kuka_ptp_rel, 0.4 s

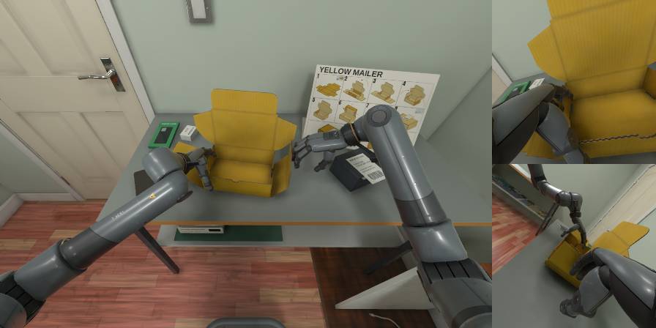R joints 23 36 -2 105 84 -91 -48, 549 -193 100, 5 21 -98, 17 96 21, 50, tips 17 11 124, 26 77 125, 6 79 124, -15 79 121. L joints 17 46 -36 119 23 -60 70, 571 119 46, 9 -40 -91, -99 -10 -6, 96, tips 17 23 117, 30 -114 118, 6 -116 119, -19 -116 116. Torso joints 619. Base. Head 0 47. Camera 130 0 554, 68 0 -73, 0 -100 0

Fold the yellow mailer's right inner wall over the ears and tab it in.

R: PTP_REL {A1 -0.27, A2 -5.29, A3 -0.94, A4 0.27, A5 0.70, A6 5.29, A7 0.02}
R: GRIP(46.5)
R: SET_thumb({thumb_x -1.2, thumb_y -5.4, thumb_z 1.1})
R: SET_index({index_x 1.3, index_y 7.8, index_z 0.9})
R: SET_middle({middle_x 0.0, middle_y 4.9, middle_z 1.2})
